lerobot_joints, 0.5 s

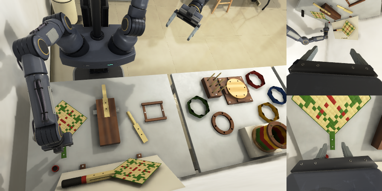R joints -1 60 0 48 -20 74 2, 650 -215 58, 0 0 -100, -8 100 0, 48. L joints 11 -26 -41 106 42 91 79, 266 362 368, 67 -67 -31, 70 71 -2, 110. Torso joints 434. Base. Camera 835 -40 942, -39 25 -88, 20 96 19
{"right_j1.pos": -1.3, "right_j2.pos": 59.5, "right_j3.pos": -0.4, "right_j4.pos": 48.0, "right_j5.pos": -20.3, "right_j6.pos": 73.8, "right_j7.pos": 2.2, "right_grip.pos": 43, "left_j1.pos": 10.6, "left_j2.pos": -25.8, "left_j3.pos": -41.4, "left_j4.pos": 106.0, "left_j5.pos": 41.9, "left_j6.pos": 90.7, "left_j7.pos": 78.6, "left_grip.pos": 100, "t1.pos": 434.1, "forward.pos": 0.0, "left.pos": 0.0, "turn_left.pos": 0.0}

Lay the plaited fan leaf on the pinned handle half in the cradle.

{"right_j1.pos": -0.9, "right_j2.pos": 60.3, "right_j3.pos": -0.7, "right_j4.pos": 48.1, "right_j5.pos": -20.2, "right_j6.pos": 72.8, "right_j7.pos": 3.1, "right_grip.pos": 43, "left_j1.pos": 10.6, "left_j2.pos": -25.8, "left_j3.pos": -41.4, "left_j4.pos": 106.0, "left_j5.pos": 41.9, "left_j6.pos": 90.6, "left_j7.pos": 78.6, "left_grip.pos": 100, "t1.pos": 434.1, "forward.pos": 0.0, "left.pos": 0.0, "turn_left.pos": 0.0}
